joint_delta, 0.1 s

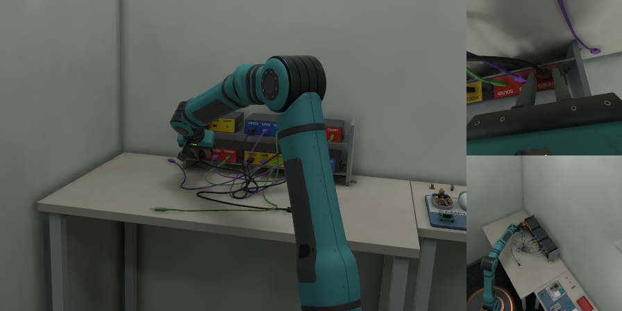R joints -42 17 96 -54 40 78, 785 494 71, 76 -2 -65, 2 100 0, 29. Camera -1082 0 565, 95 20 -25, 21 -98 4

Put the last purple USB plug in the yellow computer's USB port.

R490483512496506510500
